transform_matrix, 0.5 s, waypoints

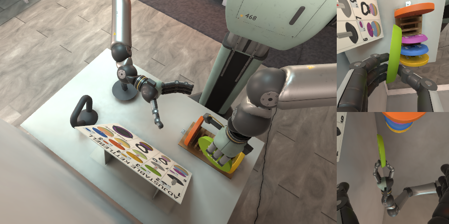R 438 -164 270, 20 98 -2, -98 20 0, 126, tips 0 -93 133, 23 91 135, 0 91 135, -23 91 135. L 528 25 295, 1 4 -100, -93 37 1, 12, tips 0 14 143, 23 -14 147, 0 -15 146, -23 -17 147. Base. Camera 761 -92 899, -42 -13 -90, -41 91 6
right matrix: 0.000 -0.981 0.196 0.438 -0.017 0.196 0.980 -0.164 -1.000 -0.004 -0.017 0.270; gripper: 0.126; thumb: 0.000 -0.093 0.133; index: 0.023 0.091 0.135; middle: 0.000 0.091 0.135; ring: -0.023 0.091 0.135
left matrix: -0.375 -0.927 0.010 0.528 -0.926 0.375 0.040 0.025 -0.041 0.005 -0.999 0.295; gripper: 0.012; thumb: 0.000 0.014 0.143; index: 0.023 -0.014 0.147; middle: 0.000 -0.015 0.146; ring: -0.023 -0.017 0.147
base: 0.000 0.000 0.000

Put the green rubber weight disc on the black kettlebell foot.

right matrix: 0.000 -0.980 0.197 0.437 -0.018 0.197 0.980 -0.165 -1.000 -0.004 -0.017 0.270; thumb: 0.000 -0.093 0.134
left matrix: -0.696 -0.718 -0.004 0.513 -0.718 0.696 0.013 -0.015 -0.007 0.012 -1.000 0.335; gripper: 0.001; thumb: 0.000 -0.015 0.127; index: 0.023 0.005 0.137; middle: 0.000 0.003 0.138; ring: -0.023 0.002 0.138
